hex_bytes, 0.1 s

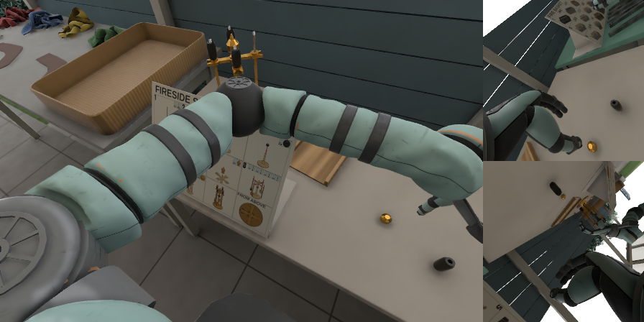R 571 367 10, 73 2 69, -69 5 73, 16, tips 13 25 105, 20 54 105, 6 53 105. L 325 423 197, -1 100 1, -92 -1 -39, 46, tips 12 -10 104, 18 -69 106, 4 -69 105. Base. Head 32 44. Camera 595, -8 79 61, 100 10 0

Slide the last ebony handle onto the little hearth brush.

800800800800800800CE08008008008008008008008008008E67B38B28047FA80D6D8800800800800800800800800800800800800800800
